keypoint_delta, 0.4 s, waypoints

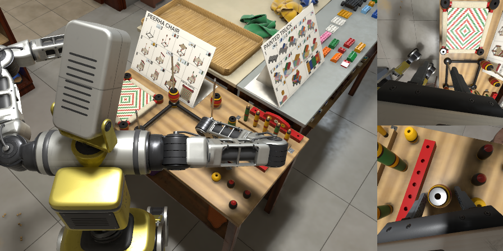R 167 1142 735, 49 87 -10, -19 0 -98, 68. L -310 907 915, 0 100 0, 81 0 59, 54. Base. Camera 1899, 0 78 62, 100 0 0

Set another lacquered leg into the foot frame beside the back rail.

R501504499500500501500500501 L500500500 B500500500
